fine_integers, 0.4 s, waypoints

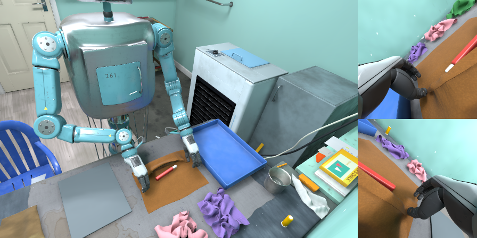R 482 -61 23, 25 0 -97, 97 0 25, 35, tips 15 21 124, 21 71 126, 4 72 126. L 482 196 22, 25 0 -97, -97 0 -25, 34, tips 15 -22 124, 21 -72 125, 4 -72 125. Base. Camera 945 -253 814, -62 46 -64, 53 84 9
48204,-6061,2321,20850,20871,2680,3517,1538,2133,12429,2090,7140,12552,401,7159,12563,48205,19632,2172,-20842,20895,-2708,3433,1513,-2239,12420,2069,-7160,12531,401,-7183,12498,0,0,0

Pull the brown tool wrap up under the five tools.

49108,-6199,2046,20815,20832,2694,3312,1439,2333,12529,2080,7181,12567,399,7153,12566,48673,19721,2065,-20821,20870,-2728,3376,1502,-2299,12400,2080,-7206,12490,384,-7218,12464,-18,-4,0
